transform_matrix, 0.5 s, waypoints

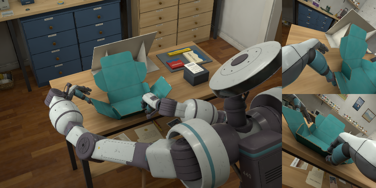R 726 37 899, 41 0 -91, 91 -1 41, 0, tips 22 49 152, 31 67 154, 6 67 154. L 952 282 922, -19 -81 -56, -98 14 12, 119, tips 21 14 152, 30 -129 153, 6 -130 155. Base. Camera -510 655 2101, 71 -34 -62, -45 -89 -2
right matrix: 0.009 0.914 0.406 0.726 1.000 -0.011 0.001 0.037 0.005 0.406 -0.914 0.899; gripper: 0.000; thumb: 0.022 0.049 0.152; index: 0.031 0.067 0.154; middle: 0.006 0.067 0.154
left matrix: 0.021 -0.982 -0.188 0.952 -0.571 0.142 -0.808 0.282 0.821 0.124 -0.558 0.922; gripper: 0.119; thumb: 0.021 0.014 0.152; index: 0.030 -0.129 0.153; middle: 0.006 -0.130 0.155
base: 0.000 0.000 0.000

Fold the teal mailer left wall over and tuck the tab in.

right matrix: 0.008 0.915 0.402 0.727 1.000 -0.010 0.003 0.036 0.007 0.402 -0.915 0.897; thumb: 0.024 0.071 0.143; index: 0.029 0.052 0.147; middle: 0.007 0.061 0.151
left matrix: 0.270 -0.894 -0.358 0.949 -0.562 0.155 -0.812 0.223 0.782 0.421 -0.460 0.946; middle: 0.006 -0.131 0.155
